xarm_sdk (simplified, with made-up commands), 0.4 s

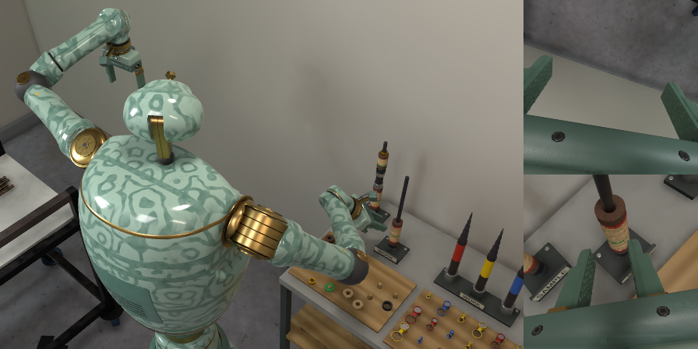R 563 -338 144, 54 -53 -65, -69 -72 1, 34. L 373 459 479, 0 0 -100, 0 100 0, 110. Base. Camera -656 -718 1536, 60 40 -69, 55 -84 -1
right.set_servo_cartesian([562.7, -338.2, 143.6, 179.5, -49.4, -43.6])
right.set_gripper_position(262)
left.set_servo_cartesian([372.6, 459.0, 478.6, -180.0, -0.1, -179.9])
left.set_gripper_position(850)
base.move(0.0, 0.0, 0.0)

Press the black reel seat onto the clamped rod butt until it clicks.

right.set_servo_cartesian([521.9, -256.0, 130.5, 179.3, -49.4, -43.6])
right.set_gripper_position(249)
left.set_servo_cartesian([372.4, 459.4, 478.3, -180.0, 0.0, -180.0])
base.move(0.0, -0.1, 0.0)
